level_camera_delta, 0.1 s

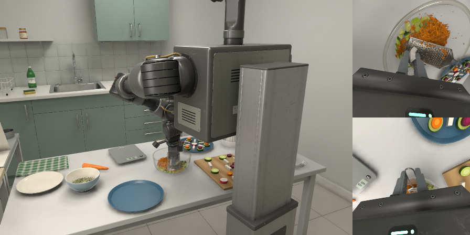R -23 552 1419, 0 100 3, 100 0 4, 21. L -19 603 1232, 0 95 31, -3 -31 95, 13. Base. Camera 665, 0 29 96, 100 1 0

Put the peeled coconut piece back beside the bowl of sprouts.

R500499500500500500523 L498451494500500500487 B500500500
